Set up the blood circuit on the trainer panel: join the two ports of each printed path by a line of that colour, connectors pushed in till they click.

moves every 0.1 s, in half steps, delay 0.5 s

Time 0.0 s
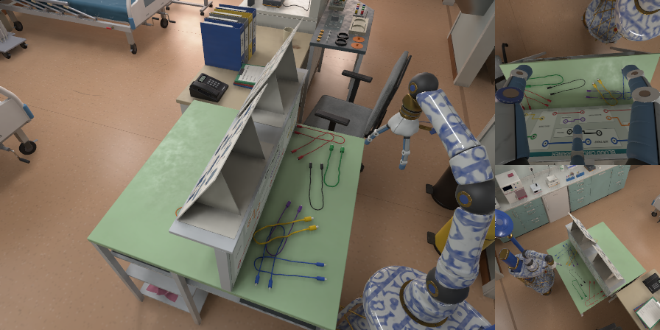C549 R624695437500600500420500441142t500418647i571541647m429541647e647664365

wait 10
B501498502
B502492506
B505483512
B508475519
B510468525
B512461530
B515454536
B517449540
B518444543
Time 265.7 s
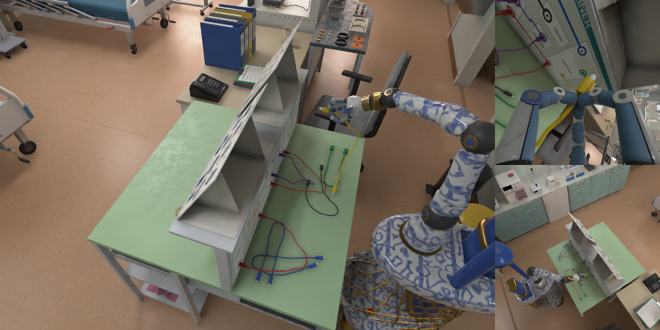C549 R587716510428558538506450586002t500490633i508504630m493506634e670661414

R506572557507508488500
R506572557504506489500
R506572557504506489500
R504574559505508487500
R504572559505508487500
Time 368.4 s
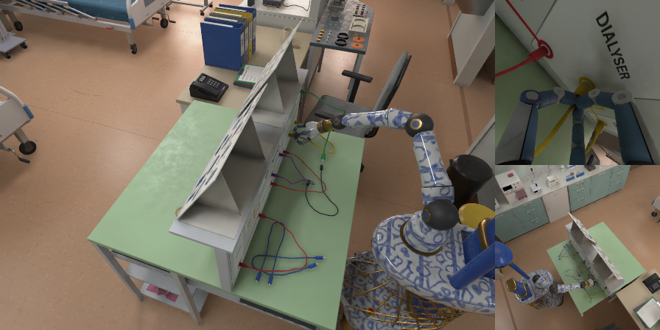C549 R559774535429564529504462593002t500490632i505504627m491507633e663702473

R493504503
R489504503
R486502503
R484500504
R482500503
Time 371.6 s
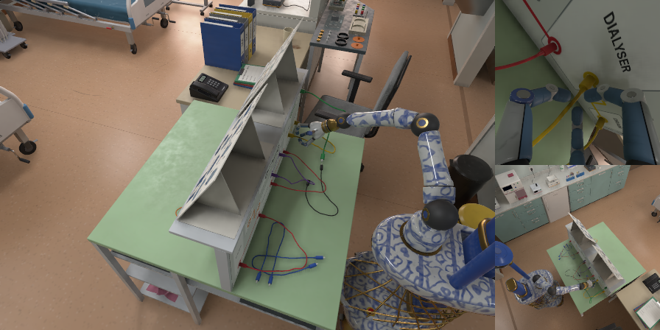C549 R564773533428565524497462593023t500481632i517510632m482510632e669702474

R534510494503448479500
R525510497503450479500
R519512500505450480500
R513512501508448479500
R510510499511450481500
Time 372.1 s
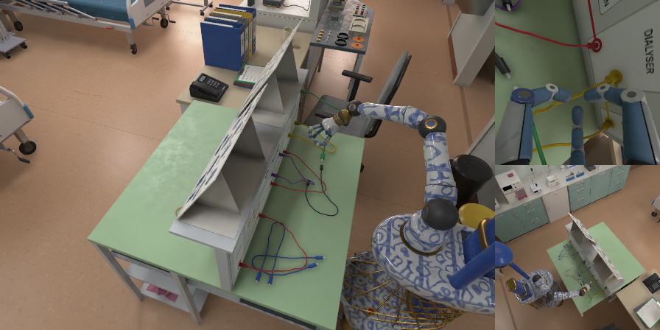C549 R581773529436577495455468583023t500481632i517510633m483510632e680708477

R511510497513450482500
R517512499513450482500
R520512498514450485500
R519512495514452488500
R516510496516456489500
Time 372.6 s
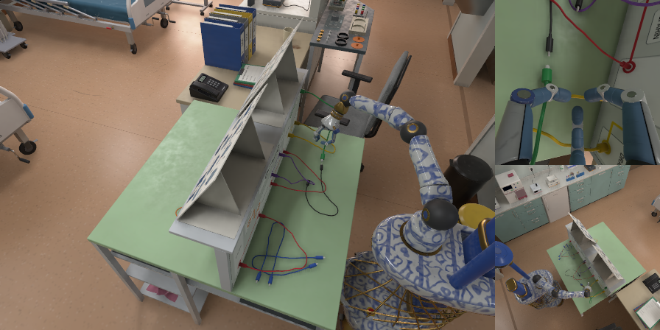C549 R588776528459588474417476549023t500481632i517510633m483510632e667717481

R511512497515462490500
R505516499513468494500
R503520499510474495500
R502522497509478496500
R503524495507482500500e508488498
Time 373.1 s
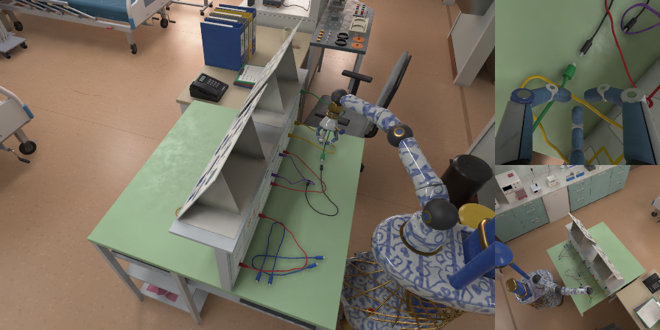C549 R594780527484595473401484504023t500481632i517510633m483510632e655721480

R506520494505486499500e507490500
R504512498e505496499
R501504498500498500500
R500500500
hold
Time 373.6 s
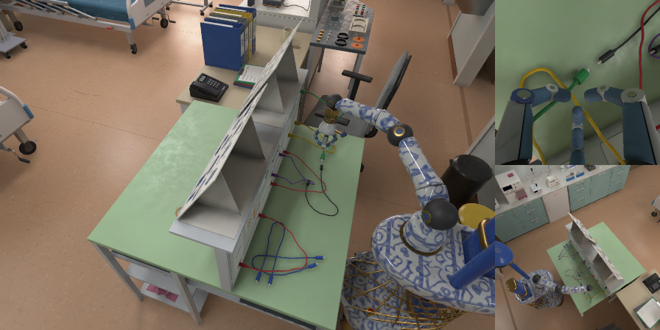C549 R595785527495598481404490475023t500481632i517510633m483510632e654720480

hold
R500504496499494497500
R500510493497490493500
R500514493495488492500
R501514494495488492500
R502512497497490493500
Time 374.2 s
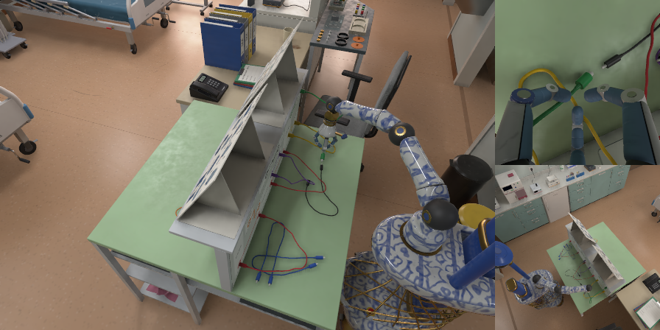C549 R596788527496598482405491470023t500481632i517510633m483510632e655718479

R500512500
R499512502501498498500
R501512503
R501512503m501499501
R501510503
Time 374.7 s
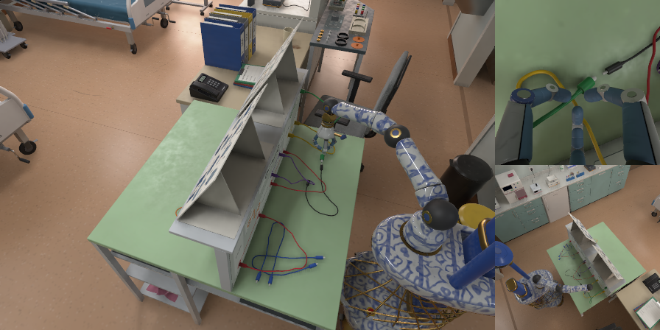C549 R596790525503598479407494463023t500481632i517510633m483510632e651722479

R502506501
hold
hold
hold
hold
